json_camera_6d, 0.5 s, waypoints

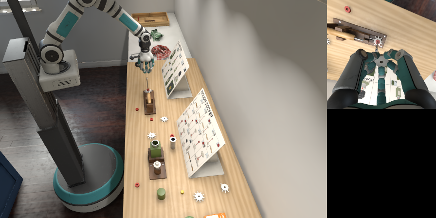R -119 -275 1579, 1 74 68, 51 -58 63, 29, tips 0 -22 147, 21 -7 147, 13 19 146, -13 18 147, -22 -7 147. Base. Camera 1059, -2 -74 -67
{"arm": {"position": [-0.119, -0.275, 1.579], "rotation": [-0.860, -0.340, 0.381, 0.511, -0.584, 0.631], "gripper": 0.029, "thumb": [0.000, -0.022, 0.147], "index": [0.021, -0.007, 0.147], "middle": [0.013, 0.019, 0.146], "ring": [-0.013, 0.018, 0.147], "little": [-0.022, -0.007, 0.147]}, "base": [0.000, 0.000, 0.000]}

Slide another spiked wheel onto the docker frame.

{"arm": {"position": [-0.117, -0.264, 1.565], "rotation": [-0.863, -0.330, 0.384, 0.506, -0.582, 0.637], "gripper": 0.014, "thumb": [0.000, -0.009, 0.140], "index": [0.005, -0.002, 0.137], "middle": [0.003, 0.005, 0.137], "ring": [-0.002, 0.004, 0.137], "little": [-0.005, -0.001, 0.137]}, "base": [0.000, 0.000, 0.000]}
